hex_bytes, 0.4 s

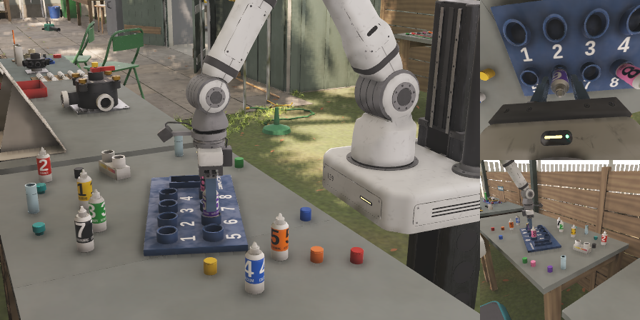R -63 479 1166, 0 100 0, -9 0 100, 44. Base. Camera 1383, 0 32 95, 100 1 0

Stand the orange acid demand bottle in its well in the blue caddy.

7D37D255D8008008008B8800800800
